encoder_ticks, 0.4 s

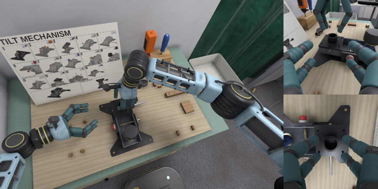R joints 80 -5 -76 56 80 -86 60, 521 110 122, 0 22 -98, 100 -2 0, 39, tips 18 -28 132, 19 27 132, -19 27 132, -19 -27 132. L joints 38 72 -56 87 161 -61 -13, 492 247 125, 24 -94 -22, -97 -25 -1, 59, tips 19 38 131, 19 -38 131, -19 -37 132, -19 38 131. Torso joints 640. Base. Camera 253 182 692, 42 -25 -87, -33 -94 11
2963,1993,1187,2689,2959,1071,2731,39,18,-28,132,19,27,132,-19,27,132,-19,-27,132,2481,2866,1406,3036,3878,1356,1895,59,19,38,131,19,-38,131,-19,-37,132,-19,38,131,640,0,0,2048

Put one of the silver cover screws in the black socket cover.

2963,1994,1187,2689,2959,1071,2731,112,18,-66,132,19,65,131,-19,65,131,-19,-66,131,2481,2866,1406,3036,3878,1356,1895,60,19,38,131,19,-38,131,-19,-38,132,-19,38,132,640,0,0,2048
